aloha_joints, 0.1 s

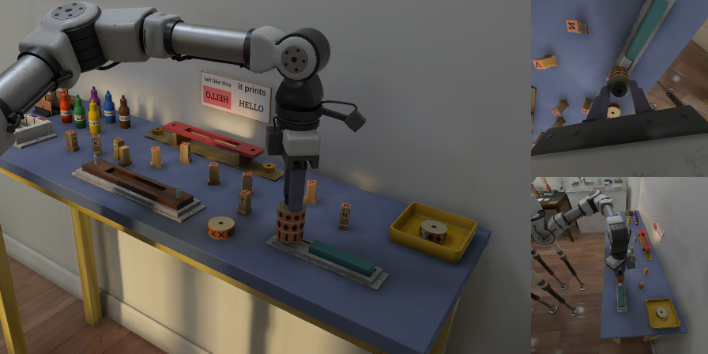R joints -31 109 86 100 70 90 -30, 702 -188 93, 0 -1 -100, -65 -76 1, 37. Torso joints 522. Camera 135 -619 475, 68 59 -44, 67 -74 5
[-0.533, 1.906, 1.505, 1.749, 1.228, 1.564, -0.517, 0.33, 0.522]

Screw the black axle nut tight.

[-0.534, 1.915, 1.506, 1.752, 1.224, 1.561, -1.015, 0.33, 0.520]
